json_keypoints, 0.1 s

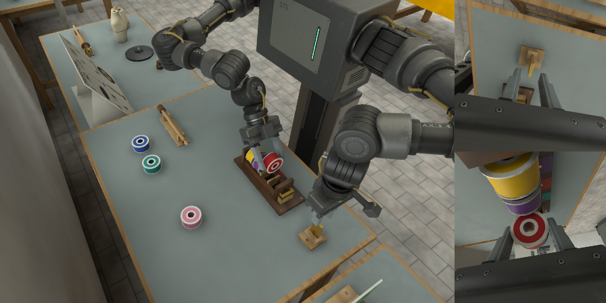R 359 189 103, 3 63 -78, -100 5 0, 57. L 381 405 117, -1 -1 -100, 100 -6 -1, 30. Camera 796 591 795, -38 -54 -75, -82 58 0
{"right": {"points": [354.7, 114.0, 196.0, 397.3, 187.1, 102.6, 320.4, 191.1, 102.4]}, "left": {"points": [382.1, 406.0, 236.5, 406.4, 403.5, 116.4, 356.1, 406.8, 116.7]}}

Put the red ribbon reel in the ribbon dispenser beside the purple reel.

{"right": {"points": [355.6, 113.6, 180.8, 395.4, 186.9, 87.4, 324.2, 190.7, 87.2]}, "left": {"points": [382.1, 405.9, 236.5, 406.5, 403.4, 116.4, 356.2, 406.6, 116.7]}}
